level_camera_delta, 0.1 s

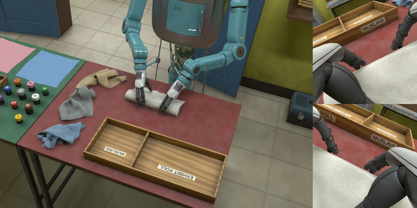R 25 1231 1288, 35 93 -15, -35 -2 -94, 96, tips 15 -11 123, 21 102 125, 4 105 126. L 117 1231 1254, -35 93 12, 35 2 94, 96, tips 15 12 123, 21 -103 125, 4 -105 125. Base. Camera 2025, 4 70 71, 100 -6 0

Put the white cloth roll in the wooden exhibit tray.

R500510500500500500500t500500500i500502499m500499500 L500510500500500500499t500500500i500498499m500500500 B500500500
